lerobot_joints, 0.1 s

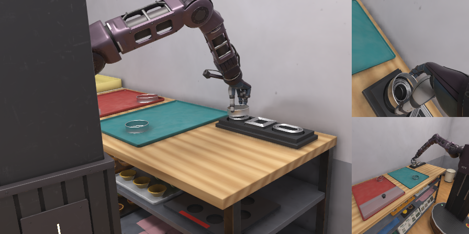R joints 36 119 -96 83 93 -11 45, 127 -712 77, -5 -2 -100, 42 -91 0, 74, tips 12 -4 105, 20 82 105, 5 82 105, -9 36 47, -18 35 43. Torso joints 616. Base. Camera -842 104 428, 83 -48 -29, -51 -86 -5
{"j1.pos": 35.7, "j2.pos": 119.4, "j3.pos": -96.0, "j4.pos": 82.8, "j5.pos": 93.3, "j6.pos": -10.9, "j7.pos": 44.6, "grip.pos": 91, "thumb_x.pos": 11.9, "thumb_y.pos": -4.2, "thumb_z.pos": 104.6, "index_x.pos": 19.9, "index_y.pos": 81.8, "index_z.pos": 105.2, "middle_x.pos": 4.7, "middle_y.pos": 82.3, "middle_z.pos": 105.1, "ring_x.pos": -8.7, "ring_y.pos": 35.9, "ring_z.pos": 47.2, "little_x.pos": -18.2, "little_y.pos": 34.9, "little_z.pos": 42.7, "t1.pos": 616.3, "forward.pos": 0.0, "left.pos": 0.0, "turn_left.pos": 0.0}

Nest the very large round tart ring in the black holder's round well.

{"j1.pos": 34.5, "j2.pos": 118.3, "j3.pos": -96.7, "j4.pos": 82.4, "j5.pos": 91.1, "j6.pos": -9.4, "j7.pos": 47.7, "grip.pos": 73, "thumb_x.pos": 11.9, "thumb_y.pos": 8.1, "thumb_z.pos": 106.3, "index_x.pos": 19.2, "index_y.pos": 75.7, "index_z.pos": 106.6, "middle_x.pos": 4.9, "middle_y.pos": 76.5, "middle_z.pos": 105.2, "ring_x.pos": -8.8, "ring_y.pos": 36.1, "ring_z.pos": 47.1, "little_x.pos": -17.9, "little_y.pos": 34.9, "little_z.pos": 42.6, "t1.pos": 616.3, "forward.pos": 0.1, "left.pos": 0.1, "turn_left.pos": 0.0}
